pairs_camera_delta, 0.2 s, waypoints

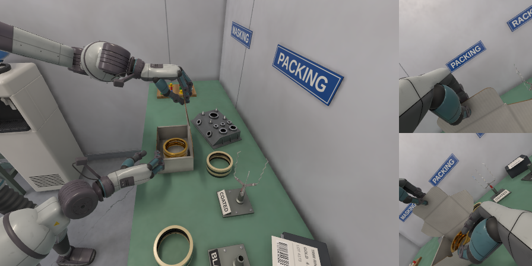R -186 83 680, 14 -41 90, 99 11 -11, 30, tips 21 33 153, 30 83 154, 6 85 155. L -57 -125 669, 47 63 61, -87 46 19, 0, tips 21 -47 152, 30 -65 155, 5 -67 154. Base. Camera 1400, 2 -78 -62

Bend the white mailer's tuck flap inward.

R: position x=+0 y=+1 z=+1 rotation rx=-0.1 ry=-0.1 rz=+0.3 thumb thumb_x=+0 thumb_y=+0 thumb_z=+0 index index_x=+0 index_y=+0 index_z=+0 middle middle_x=-1 middle_y=-1 middle_z=+0 | L: position x=-9 y=+6 z=+3 rotation rx=+1.3 ry=+5.6 rz=-7.0 thumb thumb_x=+2 thumb_y=-16 thumb_z=-6 index index_x=-1 index_y=+13 index_z=-5 middle middle_x=+0 middle_y=+4 middle_z=-2 | base forward=+0 left=+0 turn_left=+0.0
